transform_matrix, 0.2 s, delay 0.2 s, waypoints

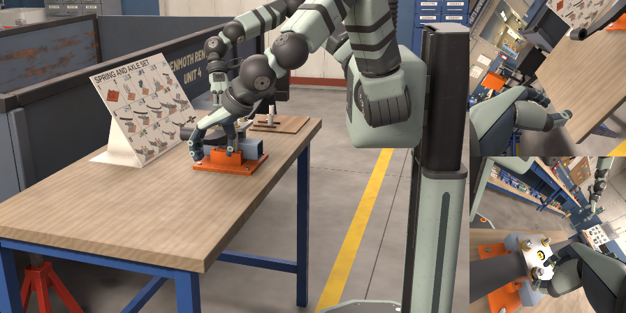R 478 -140 947, -1 4 -100, -18 98 4, 16, tips 12 19 105, 13 60 106, 5 36 62, -8 34 55. L 433 379 998, 0 0 -100, -97 25 0, 40, tips 37 -22 103, 17 -75 105, 6 -75 107, -11 -74 102. Base. Camera 278 1467 1388, 10 -94 -34, -99 -10 -3
right matrix: -0.983 -0.182 -0.009 0.478 -0.182 0.983 0.035 -0.140 0.003 0.037 -0.999 0.947; gripper: 0.016; thumb: 0.012 0.019 0.105; index: 0.013 0.060 0.106; middle: 0.005 0.036 0.062; ring: -0.008 0.034 0.055
left matrix: -0.251 -0.968 0.001 0.433 -0.968 0.251 -0.004 0.379 0.003 -0.002 -1.000 0.998; gripper: 0.040; thumb: 0.037 -0.022 0.103; index: 0.017 -0.075 0.105; middle: 0.006 -0.075 0.107; ring: -0.011 -0.074 0.102
base: 0.000 0.000 0.000

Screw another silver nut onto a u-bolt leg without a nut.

right matrix: -0.658 -0.752 -0.029 0.477 -0.753 0.658 0.023 -0.139 0.002 0.037 -0.999 0.943; index: 0.013 0.059 0.105; middle: 0.005 0.036 0.063; ring: -0.008 0.033 0.055
left matrix: -0.249 -0.969 0.001 0.433 -0.969 0.249 -0.007 0.381 0.007 -0.003 -1.000 0.998; gripper: 0.041; index: 0.016 -0.075 0.106; middle: 0.006 -0.074 0.107; ring: -0.011 -0.075 0.103
